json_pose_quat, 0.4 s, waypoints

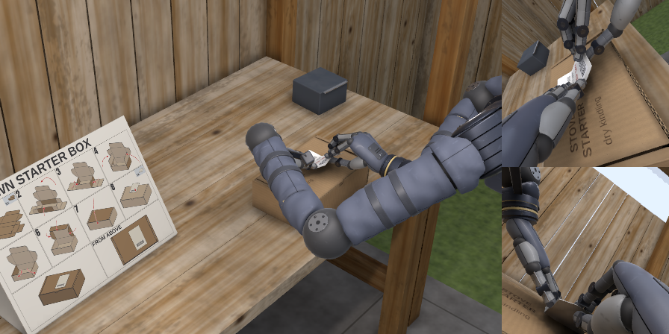R 501 126 124, 83 17 -53, 53 5 85, 1, tips 15 37 124, 21 52 126, 4 55 125, -12 47 119, -27 53 109. L 540 236 63, 1 0 -100, -30 95 -1, 32, tips 56 -104 75, 27 -144 97, 4 -157 98, -18 -146 97, -40 -121 87. Base. Camera -476 1336 1180, 59 -57 -58, -69 -72 1
{"right": {"position": [0.501, 0.126, 0.124], "rotation": [0.297, 0.571, 0.662, 0.385], "gripper": 0.001, "thumb": [0.015, 0.037, 0.124], "index": [0.021, 0.052, 0.126], "middle": [0.004, 0.055, 0.125], "ring": [-0.012, 0.047, 0.119], "little": [-0.027, 0.053, 0.109]}, "left": {"position": [0.540, 0.236, 0.063], "rotation": [0.006, -0.151, 0.988, -0.002], "gripper": 0.032, "thumb": [0.056, -0.104, 0.075], "index": [0.027, -0.144, 0.097], "middle": [0.004, -0.157, 0.098], "ring": [-0.018, -0.146, 0.097], "little": [-0.040, -0.121, 0.087]}, "base": [0.000, 0.000, 0.000]}

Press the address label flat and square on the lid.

{"right": {"position": [0.502, 0.125, 0.123], "rotation": [0.297, 0.571, 0.662, 0.384], "gripper": 0.026, "thumb": [0.015, 0.022, 0.124], "index": [0.021, 0.064, 0.126], "middle": [0.004, 0.064, 0.126], "ring": [-0.013, 0.064, 0.121], "little": [-0.027, 0.066, 0.109]}, "left": {"position": [0.539, 0.237, 0.058], "rotation": [-0.001, -0.151, 0.988, 0.014], "gripper": 0.015, "thumb": [0.056, -0.103, 0.075], "index": [0.027, -0.142, 0.097], "middle": [0.003, -0.146, 0.110], "ring": [-0.018, -0.144, 0.099], "little": [-0.040, -0.123, 0.085]}}
